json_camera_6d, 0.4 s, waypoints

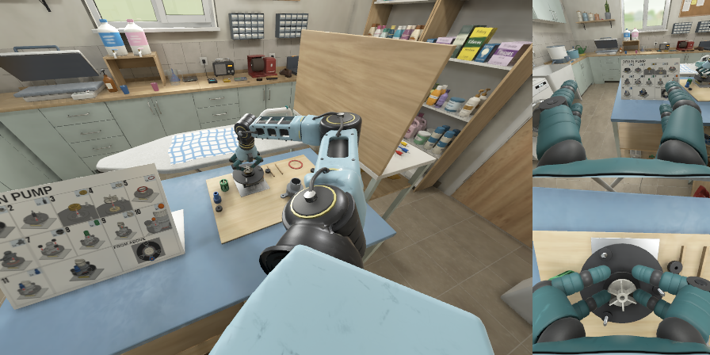R -90 -47 784, -11 57 81, 91 -27 31, 22, tips 19 -19 109, 19 19 109, -19 23 112, -19 -21 111. L -440 352 -60, -44 -55 71, 90 -25 37, 112, tips 19 66 131, 19 -66 131, -19 -66 131, -19 66 131. Base. Head -65 42. Camera 1422, 0 -74 -67
{"right": {"position": [-0.090, -0.047, 0.784], "rotation": [-0.402, -0.773, 0.490, 0.909, -0.274, 0.312], "gripper": 0.022, "thumb": [0.019, -0.019, 0.109], "index": [0.019, 0.019, 0.109], "middle": [-0.019, 0.023, 0.112], "ring": [-0.019, -0.021, 0.111]}, "left": {"position": [-0.440, 0.352, -0.060], "rotation": [0.026, -0.799, -0.600, 0.896, -0.248, 0.369], "gripper": 0.112, "thumb": [0.019, 0.066, 0.131], "index": [0.019, -0.066, 0.131], "middle": [-0.019, -0.066, 0.131], "ring": [-0.019, 0.066, 0.131]}, "base": [0.000, 0.000, 0.000], "head": [-1.141, 0.736]}

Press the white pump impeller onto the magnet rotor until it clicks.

{"right": {"position": [-0.089, -0.043, 0.787], "rotation": [-0.402, -0.773, 0.491, 0.910, -0.274, 0.312], "gripper": 0.023, "thumb": [0.019, -0.019, 0.109], "index": [0.019, 0.020, 0.109], "middle": [-0.019, -0.004, 0.089], "ring": [-0.019, 0.004, 0.089]}, "left": {"position": [-0.440, 0.352, -0.060], "rotation": [0.027, -0.799, -0.601, 0.896, -0.248, 0.369], "gripper": 0.112, "thumb": [0.019, 0.066, 0.131], "index": [0.019, -0.066, 0.131], "middle": [-0.019, -0.066, 0.131], "ring": [-0.019, 0.066, 0.131]}, "base": [0.000, 0.000, 0.000], "head": [-1.141, 0.736]}
